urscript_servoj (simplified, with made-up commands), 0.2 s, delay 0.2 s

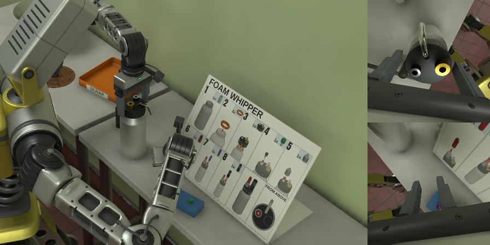R joints 66 54 -62 118 96 -68 156, 404 -94 110, 8 62 -78, 99 -14 0, 28. L joints 107 35 -87 116 108 -95 -158, 351 96 179, 0 0 -100, -87 -50 0, 88. Torso joints 426. Base. Camera -15 -1306 1262, 28 74 -62, 95 -31 5
right: servoj([1.1467, 0.9472, -1.0826, 2.0560, 1.6833, -1.1837, 2.7151])
right: rq_move(190)
left: servoj([1.8755, 0.6165, -1.5266, 2.0284, 1.8912, -1.6533, -2.7620])
left: rq_move(52)
set_torso([0.426])
set_base([0.000, 0.000, 0.0000])

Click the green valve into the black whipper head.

right: servoj([1.2981, 0.8939, -1.1549, 1.9116, 1.6399, -1.4837, 2.6913])
